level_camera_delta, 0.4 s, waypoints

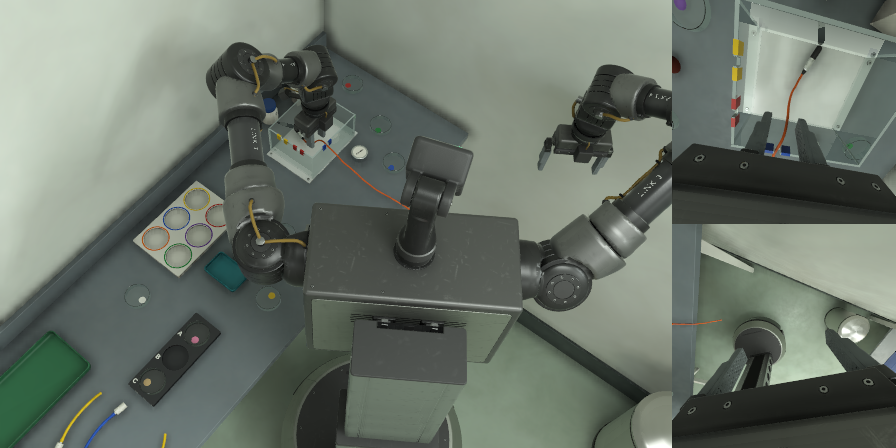R 539 1303 883, 0 100 0, 100 0 -8, 110. L -31 1483 1087, 1 100 0, 63 0 78, 34. Base. Camera 2394, 1 87 49, 100 -1 0

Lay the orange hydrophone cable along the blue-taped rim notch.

R500500500 L500420500500500500536 B500500499
